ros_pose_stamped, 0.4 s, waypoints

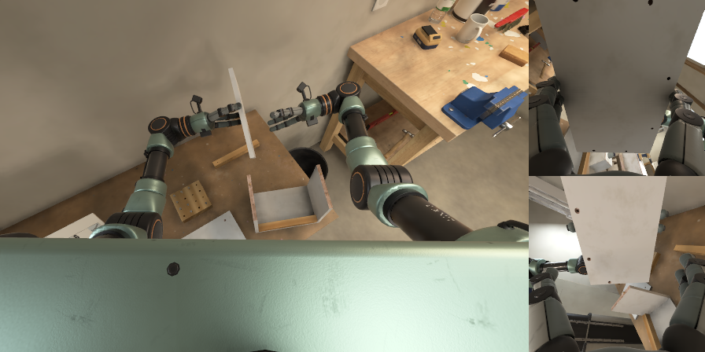R 539 -16 296, -27 95 -14, 48 1 -88, 126, tips 0 -90 136, 12 89 137, -12 89 137. L 563 75 307, 22 -97 12, -49 -1 87, 126, tips 0 81 142, 12 -81 143, -12 -81 143. Base. Camera 116 1 820, 42 0 -91, 1 -100 0
right_pose: {position: {x: 0.5392, y: -0.0157, z: 0.2958}, orientation: {x: -0.702, y: -0.280, z: -0.070, w: 0.651}}
right_gripper: {position: 0.1261}
right_thumb: {thumb_x: 0.0000, thumb_y: -0.0898, thumb_z: 0.1363}
right_index: {index_x: 0.0115, index_y: 0.0886, index_z: 0.1373}
right_middle: {middle_x: -0.0115, middle_y: 0.0885, middle_z: 0.1374}
left_pose: {position: {x: 0.5626, y: 0.0750, z: 0.3072}, orientation: {x: 0.659, y: -0.091, z: 0.265, w: 0.698}}
left_gripper: {position: 0.1261}
left_thumb: {thumb_x: 0.0000, thumb_y: 0.0813, thumb_z: 0.1420}
left_index: {index_x: 0.0115, index_y: -0.0809, index_z: 0.1426}
left_middle: {middle_x: -0.0115, middle_y: -0.0809, middle_z: 0.1425}
base: {forward: 0.0000, left: 0.0000, turn_left: 0.000}

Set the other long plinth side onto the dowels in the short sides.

right_pose: {position: {x: 0.5320, y: 0.0089, z: 0.2910}, orientation: {x: -0.699, y: -0.270, z: -0.080, w: 0.657}}
right_thumb: {thumb_x: 0.0000, thumb_y: -0.0899, thumb_z: 0.1358}
right_index: {index_x: 0.0115, index_y: 0.0889, index_z: 0.1374}
right_middle: {middle_x: -0.0115, middle_y: 0.0888, middle_z: 0.1372}
left_pose: {position: {x: 0.5624, y: 0.0750, z: 0.3077}, orientation: {x: 0.659, y: -0.091, z: 0.265, w: 0.698}}
left_thumb: {thumb_x: 0.0000, thumb_y: 0.0442, thumb_z: 0.1510}
left_index: {index_x: 0.0115, index_y: -0.0469, index_z: 0.1516}
left_middle: {middle_x: -0.0115, middle_y: -0.0509, middle_z: 0.1515}
